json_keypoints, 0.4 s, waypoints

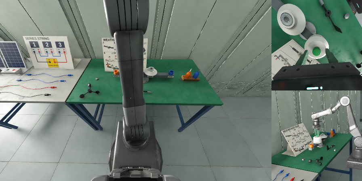R 540 16 165, 0 0 -100, -77 64 1, 60. Base. Head 0 50. Camera -91 0 588, 64 0 -77, 0 -100 0
{"arm": {"points": [540.5, 15.8, 284.7, 571.0, -9.5, 164.5, 509.2, 41.9, 165.0]}, "base": [0.0, 0.0, 0.000], "head": [0.000, 0.871]}

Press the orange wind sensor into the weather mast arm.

{"arm": {"points": [541.3, -26.6, 315.8, 576.3, -44.7, 195.6, 504.8, -8.1, 196.1]}}
